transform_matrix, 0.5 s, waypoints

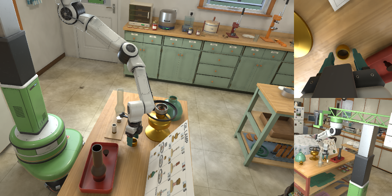R 733 -339 30, 0 0 -100, -40 -92 0, 60. Base. Camera 782 -1097 840, 0 83 -56, 99 6 9
matrix: 0.916 -0.402 0.000 0.733 -0.402 -0.916 0.000 -0.339 0.000 0.000 -1.000 0.030; gripper: 0.060
base: 0.000 0.000 0.000

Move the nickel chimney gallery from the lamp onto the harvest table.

matrix: 0.916 -0.402 0.001 0.743 -0.402 -0.916 0.000 -0.331 0.001 0.000 -1.000 0.216; gripper: 0.086
